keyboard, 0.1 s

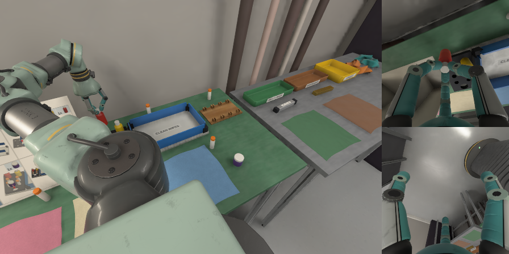R 467 276 -442, 0 100 0, -47 0 88, 142, tips 0 -82 147, 71 41 147, -71 41 147. L -402 475 583, -1 100 0, 79 0 61, 13, tips 0 14 146, 14 -8 146, -12 -7 146. Base. Head 62 45. Camera 617, 0 71 71, 100 0 0

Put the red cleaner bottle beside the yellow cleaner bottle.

L> d4 s10 x12
